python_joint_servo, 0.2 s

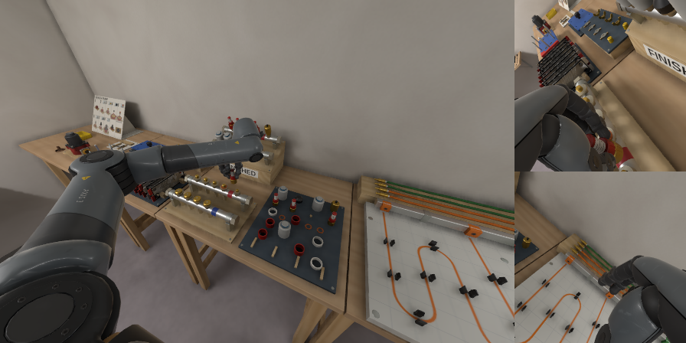R joints 74 138 -42 134 121 -68 27, 402 -364 403, -1 0 -100, 100 0 -1, 96, tips 17 -13 122, 29 106 123, 6 107 125, -18 107 121. L joints 68 68 -65 100 65 -105 125, 611 331 162, -2 -11 -99, -15 -98 11, 15, tips 17 -31 123, 25 -63 124, 6 -62 124, -14 -43 56. Torso joints 665. Base. Head 22 36. Camera 132 33 576, 75 30 -58, 37 -93 0
right.servo_j([1.299, 2.411, -0.733, 2.330, 2.115, -1.193, 0.468])
right.gripper.move(0.096)
right.move_thumb(0.017, -0.013, 0.122)
right.move_index(0.029, 0.106, 0.123)
right.move_middle(0.006, 0.107, 0.125)
right.move_ring(-0.018, 0.107, 0.121)
left.servo_j([1.184, 1.188, -1.140, 1.746, 1.127, -1.840, 2.175])
left.gripper.move(0.015)
left.move_thumb(0.017, -0.031, 0.123)
left.move_index(0.025, -0.063, 0.124)
left.move_middle(0.006, -0.062, 0.124)
left.move_ring(-0.014, -0.043, 0.056)
torso.move(0.665)
base.move(0.000, 0.000, 0.000)
head.move(0.384, 0.621)

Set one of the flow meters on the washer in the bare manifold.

right.servo_j([1.298, 2.410, -0.734, 2.330, 2.114, -1.191, 0.467])
left.servo_j([1.153, 1.222, -1.129, 1.715, 1.133, -1.848, 2.205])
left.gripper.move(0.000)
left.move_thumb(0.019, -0.047, 0.118)
left.move_index(0.024, -0.055, 0.122)
left.move_middle(0.006, -0.054, 0.121)
left.move_ring(-0.013, -0.042, 0.057)
